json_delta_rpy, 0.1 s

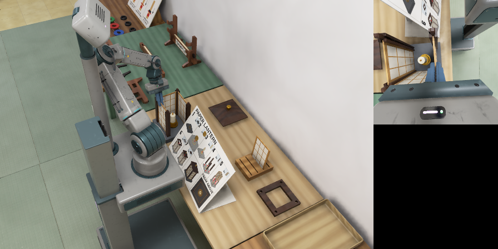R 266 344 202, 1 -37 -93, -100 -3 0, 3. Base. Camera -248 -878 1498, 32 59 -74, 89 -46 2

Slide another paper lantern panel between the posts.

{"arm": {"grip": 0.16}}
